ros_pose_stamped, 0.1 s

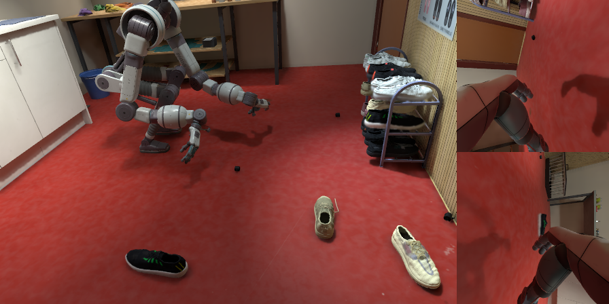R 333 -434 155, -68 -29 -67, 39 -92 0, 108, tips 21 -6 153, 30 122 155, 5 122 154. L 748 155 158, -34 66 -67, -89 -46 0, 108, tips 22 6 154, 30 -122 155, 6 -122 154. Base. Camera 895 -1989 1109, -16 84 -51, 99 12 -11
right_pose: {position: {x: 0.3334, y: -0.4341, z: 0.1547}, orientation: {x: 0.896, y: 0.183, z: -0.397, w: 0.079}}
right_gripper: {position: 0.1081}
right_thumb: {thumb_x: 0.0211, thumb_y: -0.0065, thumb_z: 0.1532}
right_index: {index_x: 0.0302, index_y: 0.1221, index_z: 0.1548}
right_middle: {middle_x: 0.0055, middle_y: 0.1220, middle_z: 0.1544}
left_pose: {position: {x: 0.7484, y: 0.1546, z: 0.1582}, orientation: {x: -0.782, y: 0.472, z: 0.347, w: 0.212}}
left_gripper: {position: 0.1084}
left_thumb: {thumb_x: 0.0216, thumb_y: 0.0064, thumb_z: 0.1535}
left_index: {index_x: 0.0298, index_y: -0.1223, index_z: 0.1547}
left_middle: {middle_x: 0.0055, middle_y: -0.1223, middle_z: 0.1544}
base: {forward: 0.0000, left: 0.0000, turn_left: 0.000}

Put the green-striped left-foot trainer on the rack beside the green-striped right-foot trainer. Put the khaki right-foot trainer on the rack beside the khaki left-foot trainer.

right_pose: {position: {x: 0.3337, y: -0.4340, z: 0.1550}, orientation: {x: 0.896, y: 0.182, z: -0.398, w: 0.080}}
right_gripper: {position: 0.1079}
right_thumb: {thumb_x: 0.0212, thumb_y: -0.0057, thumb_z: 0.1533}
right_index: {index_x: 0.0302, index_y: 0.1218, index_z: 0.1548}
right_middle: {middle_x: 0.0055, middle_y: 0.1217, middle_z: 0.1543}
left_pose: {position: {x: 0.7486, y: 0.1548, z: 0.1572}, orientation: {x: -0.782, y: 0.472, z: 0.348, w: 0.210}}
left_gripper: {position: 0.1083}
left_middle: {middle_x: 0.0055, middle_y: -0.1225, middle_z: 0.1544}
base: {forward: 0.0035, left: -0.0044, turn_left: -0.013}
